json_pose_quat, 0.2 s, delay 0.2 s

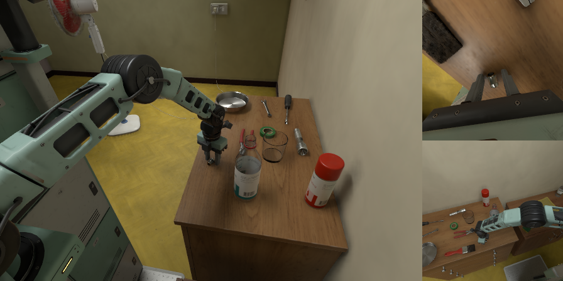R 465 460 18, 0 0 -100, 90 -44 0, 39. Camera 607 -199 679, -16 75 -64, 98 19 -3
{"arm": {"position": [0.465, 0.460, 0.018], "rotation": [0.001, 0.850, 0.527, -0.003], "gripper": 0.039}}

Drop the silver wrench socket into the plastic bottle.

{"arm": {"position": [0.465, 0.460, 0.015], "rotation": [0.000, 0.849, 0.528, -0.002]}}
